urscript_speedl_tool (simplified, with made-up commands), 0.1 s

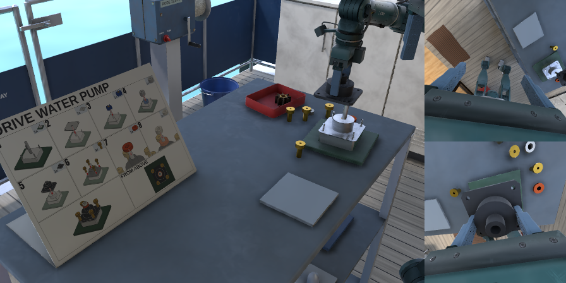R 349 472 1050, -1 100 1, 54 -1 84, 72. L 335 242 614, 0 100 0, -9 0 100, 110. Base. Camera 1510, 0 53 85, 100 -1 0

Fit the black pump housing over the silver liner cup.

right: speedl(in_tool([-0.070, 0.024, 0.103, 0.00, 0.00, 0.00]), a=5)
right: rq_move(112)
left: speedl(in_tool([0.000, 0.000, 0.000, 0.00, 0.00, 0.00]), a=5)
left: rq_move(0)
set_base([0.000, 0.000, 0.00])
